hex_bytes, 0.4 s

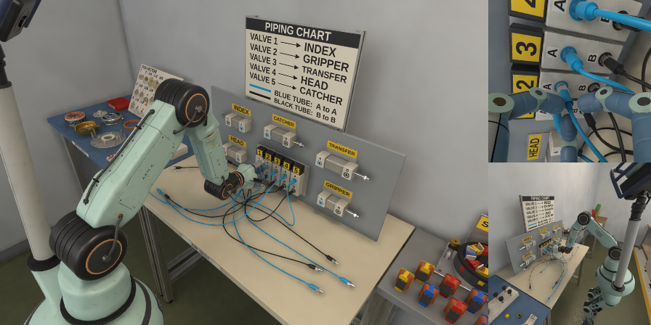R 69 684 985, 60 27 75, -41 91 0, 15, tips 0 -14 133, 15 9 133, -13 7 132. Base. Camera 799, 0 55 84, 100 0 0

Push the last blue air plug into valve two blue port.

7FB7FC82D800800800FB980082D8007CD7DA7F983F7E0802800800800
